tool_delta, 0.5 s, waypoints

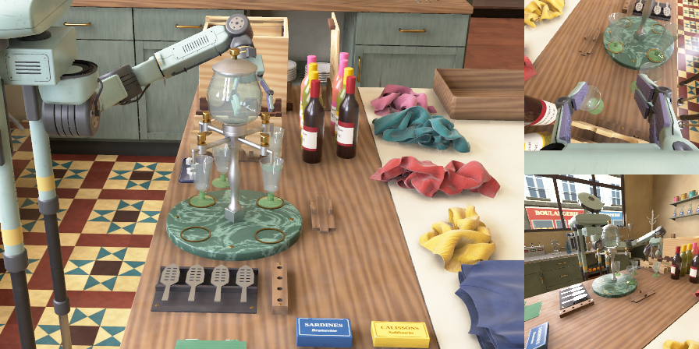R -11 678 1913, 18 67 -72, -97 -1 -25, 78. Base. Camera 858, 1 42 91, 100 -2 0

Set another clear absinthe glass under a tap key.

R475448497501499501500 B500500500
